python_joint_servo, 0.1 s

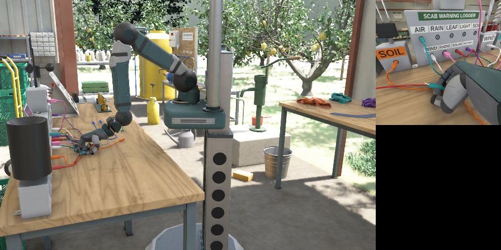R joints -24 47 136 -58 58, 486 233 -1, 22 66 -72, 95 -31 1, 2, tips 17 34 106, 19 58 106, 6 45 64. Torso joints 657. Base. Camera 65 1558 482, -1 -97 -25, -100 1 1
arm.servo_j([-0.426, 0.819, 2.365, -1.007, 1.005])
arm.gripper.move(0.002)
arm.move_thumb(0.017, 0.034, 0.106)
arm.move_index(0.019, 0.058, 0.106)
arm.move_middle(0.006, 0.045, 0.064)
torso.move(0.657)
base.move(0.000, 0.000, 0.000)

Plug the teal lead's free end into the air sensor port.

arm.servo_j([-0.425, 0.824, 2.366, -1.009, 1.010])
arm.gripper.move(0.000)
arm.move_thumb(0.019, 0.039, 0.104)
arm.move_index(0.019, 0.054, 0.105)
arm.move_middle(0.006, 0.045, 0.063)
